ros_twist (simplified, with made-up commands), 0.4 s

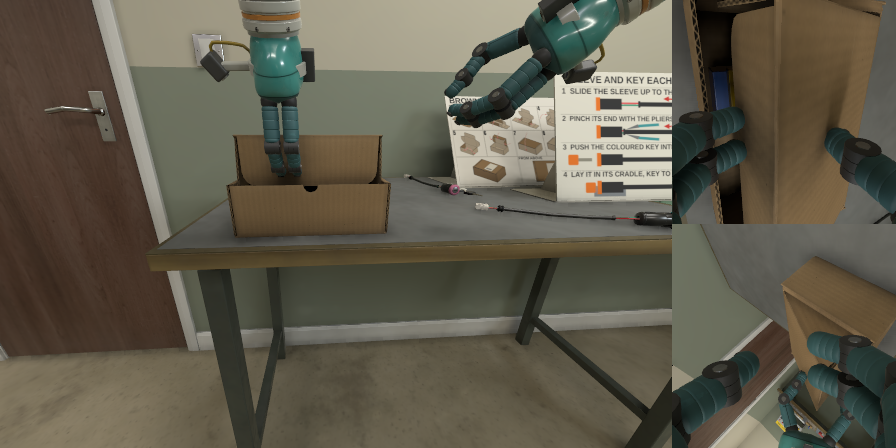R 556 -209 994, 58 61 -54, -70 5 -71, 30, tips 0 -24 145, 12 22 147, -12 23 147. L 568 37 919, 46 -1 -89, 89 -2 46, 49, tips 0 34 145, 12 -32 147, -12 -31 146. Base. Head -4 20. Camera 187 -6 945, 94 -6 -34, -7 -100 0

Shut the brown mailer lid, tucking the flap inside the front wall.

right_twist: {linear: {x: 0.000, y: 0.000, z: 0.000}, angular: {x: 0.00, y: 0.00, z: 0.00}}
right_gripper: {position: 0.030}
right_thumb: {thumb_x: 0.000, thumb_y: 0.000, thumb_z: 0.000}
right_index: {index_x: 0.000, index_y: 0.000, index_z: 0.000}
right_middle: {middle_x: 0.000, middle_y: 0.000, middle_z: 0.000}
left_twist: {linear: {x: -0.032, y: -0.003, z: -0.037}, angular: {x: 0.00, y: 1.05, z: 0.05}}
left_gripper: {position: 0.035}
left_thumb: {thumb_x: 0.000, thumb_y: 0.000, thumb_z: 0.000}
left_index: {index_x: 0.000, index_y: 0.000, index_z: 0.000}
left_middle: {middle_x: 0.000, middle_y: 0.000, middle_z: 0.000}
cmd_vel: {linear: {x: 0.000, y: 0.000}, angular: {z: 0.000}}
head: {pan: 0.00, tilt: 0.00}
